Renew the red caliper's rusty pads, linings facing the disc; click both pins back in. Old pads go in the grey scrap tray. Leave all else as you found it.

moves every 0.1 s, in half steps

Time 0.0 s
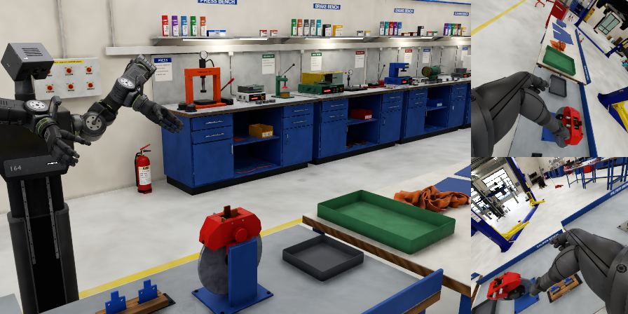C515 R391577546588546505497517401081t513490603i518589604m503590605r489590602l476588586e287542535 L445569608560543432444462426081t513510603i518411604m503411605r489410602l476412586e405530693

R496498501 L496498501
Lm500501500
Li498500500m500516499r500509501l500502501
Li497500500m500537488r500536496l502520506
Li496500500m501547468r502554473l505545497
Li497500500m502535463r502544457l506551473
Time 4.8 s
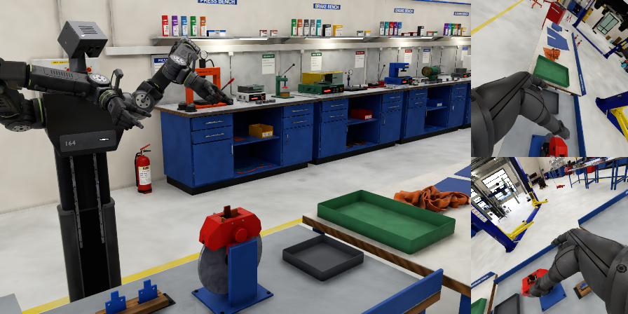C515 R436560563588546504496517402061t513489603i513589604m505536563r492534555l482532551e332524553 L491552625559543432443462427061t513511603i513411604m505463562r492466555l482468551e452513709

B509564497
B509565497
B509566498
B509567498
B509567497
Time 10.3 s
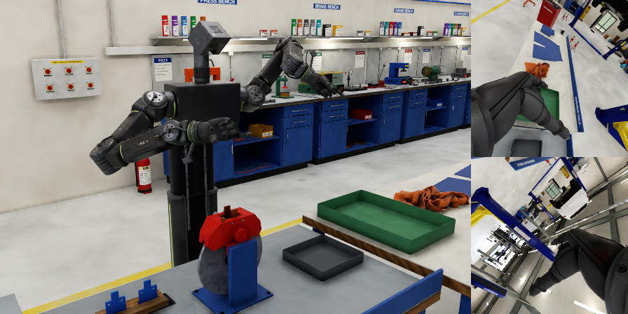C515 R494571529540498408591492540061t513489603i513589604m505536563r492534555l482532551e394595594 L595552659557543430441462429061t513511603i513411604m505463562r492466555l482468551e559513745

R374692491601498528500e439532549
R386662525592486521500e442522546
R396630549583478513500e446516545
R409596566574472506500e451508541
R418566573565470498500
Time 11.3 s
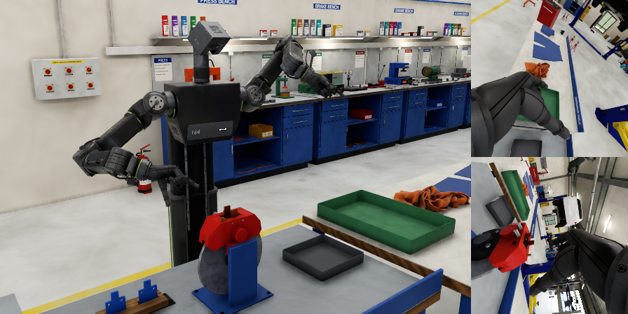C515 R459611547560571461578460548061t513489603i513589604m505536563r492534555l482532551e374600610 L595552659557543430441462429061t513511603i513411604m505463562r492466555l482468551e559512745

R468486537516482486500e483496512
R475486526511486488500e488496508
R483490519508492493500
hold
hold
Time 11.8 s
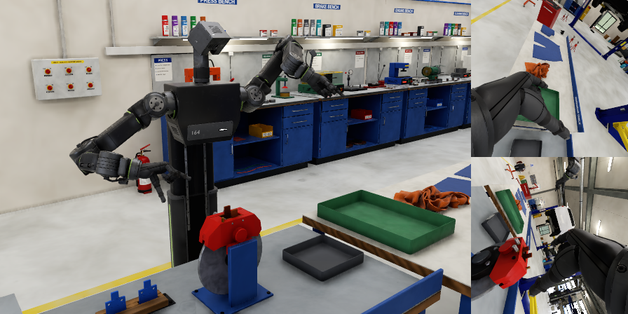C515 R455609553568568473571451551061t513489603i513589604m505536563r492534555l482532551e371599612 L595552659557543430441462429061t513511603i513411604m505463562r492466555l482468551e559513745

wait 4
R499498504
hold
hold
hold
R516526497t500502501i500498501 L495514487495506515500t500498501i500502501e495490493
R531554491t500507501i500493501 L489532470490510531500t500493501i500507501e493484487
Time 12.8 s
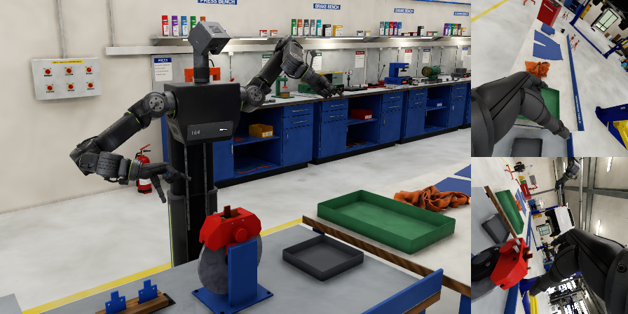C515 R456610553568569474570450551059t513490603i513588604m505536563r492534555l482532551e371599612 L595553658555544429442459430060t513510603i513412604m505463562r492466555l482468551e559512745

R540570488499500498500t500512501i500489501 L475560458484516550500t500488501i500511501e505496490
R538564489t500512501i500488501 L460580453480520562500t500488501i500512501e530526496
R527542493i500492499 L447588453475522568500i500508499e553556505
R515520499498500501500t500504499i500491499 L438586452472524571500t500496499i500509499e575586508
R505506502t500503498i500490499 L433574449470524572500t500497498i500510499e582602503
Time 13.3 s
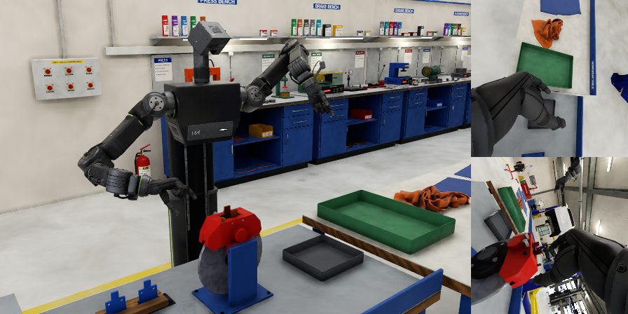C515 R462620551568568473570450551037t513504605i513570605m505536563r492534555l482532551e378605611 L585569648524549416458427446037t513496605i513430605m505463562r492466555l482468551e565518744

Rt500508499i500489500 L430564446471522574500t500492499i500512500
Rt500510500i500495500 L429552442470520572500t500490500i500505500
Rt500511500i500496500 L426542439468518573500t500489500i500504500
Rt500512499i501487498m500500499r500500499l500500499 L426530439466516573500t501488499i501513498r500500499l500500499
Rt500499500i500499500r500500501 L426520439466514573500t499501500i499501500r500500501
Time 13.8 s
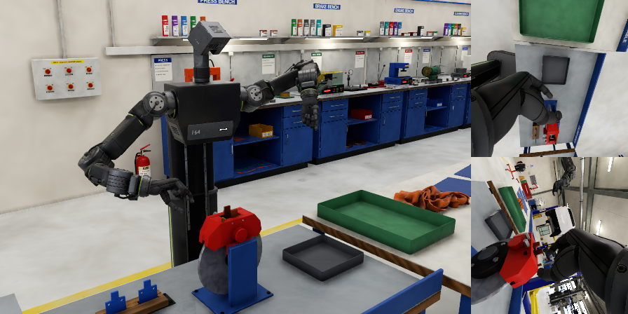C515 R462621551568568473570450551015t513519604i513556604m505536562r492534555l482532550e378605611 L570578635491533406495406468015t513481604i514444605m505463562r492466555l482467550e578538742

Rt500501500i500501500r500500501 L429510442466512573500t499499500i499499500r500500501
Ri499505501 L433502441466508571500i499495501
Rm500500501 L439494441466506573500
L441490442466502573500t500499500
L450486443467500575500
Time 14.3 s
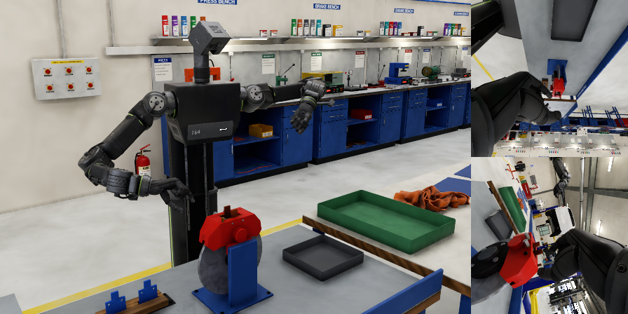C515 R462621551568568473570450551018t513518604i513561605m505536562r492534556l482532550e378605611 L558577624478505403537408487018t512482604i513439605m505463562r492466556l482468550e586556737

L455482444469496575500r500500499
L464482445472492576500
L467482444476490576500
L474486444479488578500
L479490442482486576500
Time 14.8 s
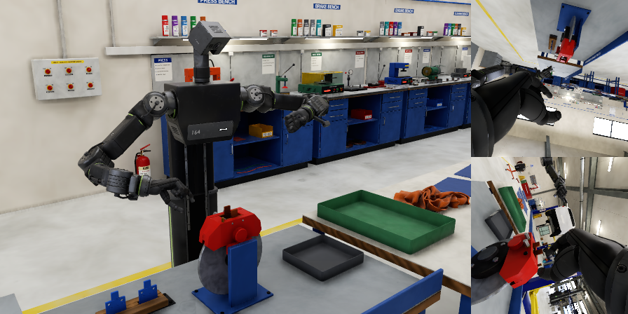C515 R462621551568568473570450551018t513518604i513561605m505536563r492534556l482532550e378605611 L551573611491475404582443507018t512482604i513439605m505463562r492466555l482468550e588574728

L484498442487484577500
L486504441491482577500
L486514441498480577500
L485524440502480578500
L478538438510480577500
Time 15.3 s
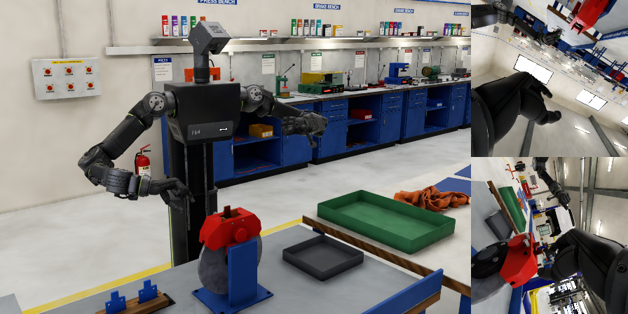C515 R462621551568568473570450551018t513518604i513561605m505536563r492534556l482532550e378605611 L549575598518474405598494520018t512482604i513439605m505463562r492466555l482468550e585593716

L473550435516482575500
L460562436523484572500
L446572438530486572500
L429584442537490570500
L413590446544494565500
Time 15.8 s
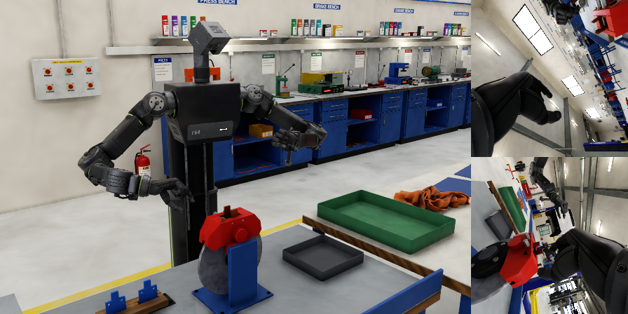C515 R462621551568568473570450551018t513518604i513561605m505536563r492534556l482532550e378605611 L540590585534505406587537533018t512482604i513439605m505463562r492466555l482468550e581602701

L395594454548498559500
L380592462553504554500
L368586474553510547500
L359578486553514541500
L355568498551518535500
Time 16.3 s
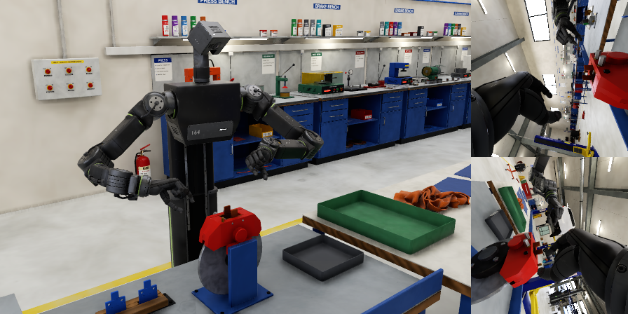C515 R462621551568568473570450551018t513518604i513561605m505536563r492534556l482532550e378605611 L515609578521547414572551546018t512482604i513439605m505463562r492466555l482468550e574607683

L355562504549520530500
L374564498540520524500e453506426
L400568487529516517500e451510439
L434566475519510510500
L463558473
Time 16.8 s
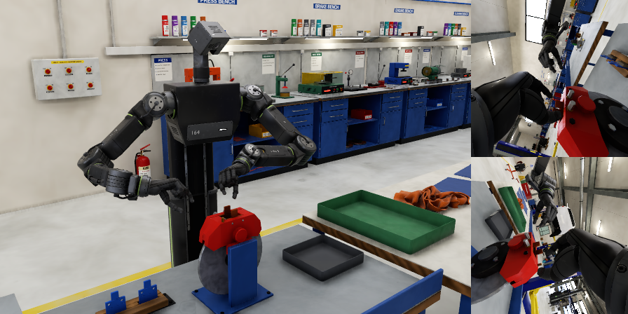C515 R461621550568568473570450551018t513518604i513561605m505536563r492534556l482532550e378605611 L493623575505568427570550551018t512482604i513439605m505463562r492466555l482468550e564610669

L483538481
hold
hold
L501500502
hold
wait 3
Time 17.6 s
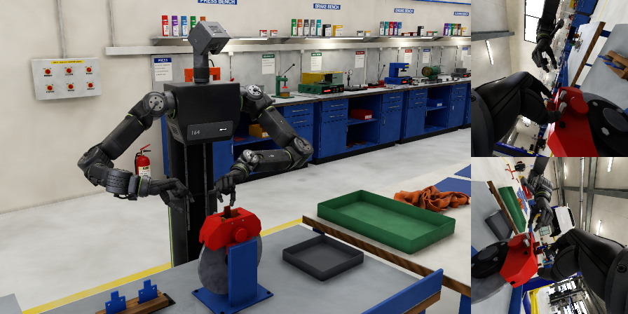C515 R462621551568568473570450551018t513518604i513561605m505536563r492534556l482532550e378605611 L491627573504568427570550551018t512482604i513439605m505463562r492466555l482468550e561612668

hold
hold
hold
L502498506
R501498504 L502496506
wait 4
L500508494t500495500i500506500
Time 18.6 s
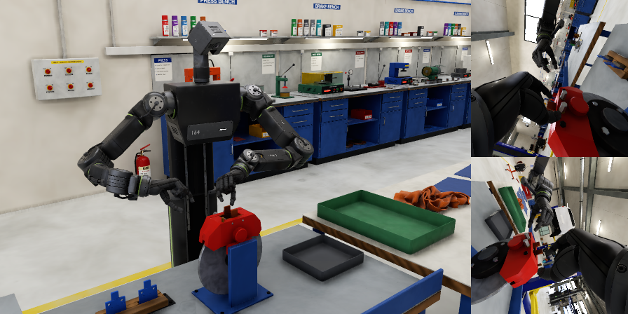C515 R462621551568568473570450551018t513518604i513561605m505536563r492534556l482532550e378605611 L491627574504569427570550551018t512482604i513439605m505463562r492466555l482468550e561611668

L501516485
L502524476498500501500t500495500i500506500
L503528473t500496500i500506500
L502524476t500496500i500506500
L502520480t500496500i500506500
